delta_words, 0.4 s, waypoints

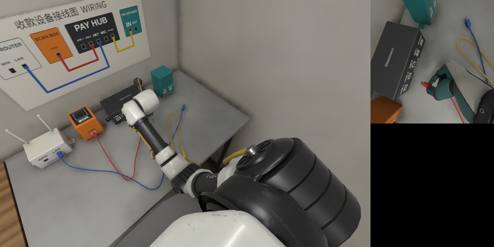R -225 604 480, -76 65 -2, 54 64 55, 0, tips 15 35 124, 16 55 126, 6 44 68, -10 41 60, -22 41 54. Base. Head -43 52. Camera 662, 1 79 61, 100 -1 0

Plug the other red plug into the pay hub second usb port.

R left 8 down 8 away 8 tipnear 11 cw 5 tipleft 12 open 1t500504499i501495499m500500500r500500500l501500499 B500500500 E502499
